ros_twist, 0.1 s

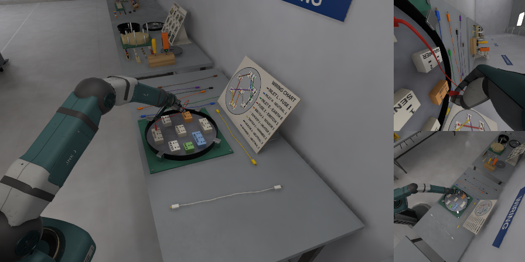R 827 -201 100, 33 -59 -73, 88 47 2, 1, tips 16 35 124, 16 57 125, 7 46 63. Base. Camera -112 -403 766, 76 11 -65, 14 -99 0

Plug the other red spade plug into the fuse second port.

twist: {linear: {x: 0.029, y: -0.060, z: -0.041}, angular: {x: 0.00, y: -0.07, z: -0.05}}
gripper: {position: 0.000}
thumb: {thumb_x: 0.000, thumb_y: 0.000, thumb_z: 0.000}
index: {index_x: -0.009, index_y: 0.000, index_z: -0.001}
middle: {middle_x: 0.000, middle_y: 0.000, middle_z: 0.000}
cmd_vel: {linear: {x: 0.000, y: 0.000}, angular: {z: 0.00}}
